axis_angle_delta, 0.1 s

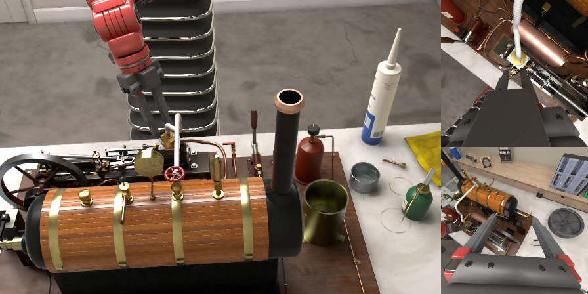R 749 -206 1315, 60 51 -62, 54 -83 -16, 80. L 616 107 1061, 24 28 -93, 76 -65 0, 25. Camera 1370 287 1782, -69 -5 -72, -5 100 -3

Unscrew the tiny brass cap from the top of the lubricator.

right position: 0.0 0.0 0.0
left position: -0.1 0.2 0.0; rotation: 0.01 -0.02 -1.00 19.9
